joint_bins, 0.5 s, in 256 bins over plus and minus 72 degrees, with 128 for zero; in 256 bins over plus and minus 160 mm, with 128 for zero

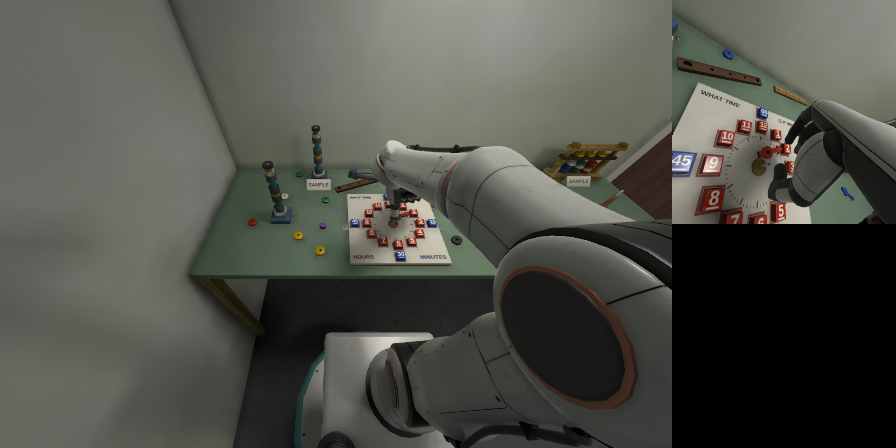R joints -4 -7 127 -57 45 47, 540 -58 866, -6 -18 -98, 89 -45 2, 25, tips 24 34 155, 24 99 157, 8 62 106, -14 57 94, -30 56 85. Torso joints 348. Base. Head 0 50. Camera 18 156 1410, 64 0 -77, 0 -100 0

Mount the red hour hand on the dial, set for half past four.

144 123 133 182 97 61 46 128 128 128 128 128 128 128 128 128 128 128 128 128 128 128 128 128 128 128 128 128
